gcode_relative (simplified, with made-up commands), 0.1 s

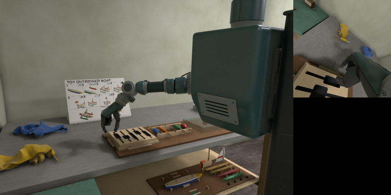R 634 123 73, 2 -1 -100, 24 97 0, 19, tips 15 22 125, 15 68 126, 6 43 74, -10 40 66, -21 39 59. Base. Camera -253 473 422, 83 -52 -20, -53 -85 1

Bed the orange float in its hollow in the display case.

G91 G1 X-2.5 Y-15.5 Z1.2 A0.1 B0.2 C0.6 S15.0
M100 (thumb) 0.0 1.1 -0.1
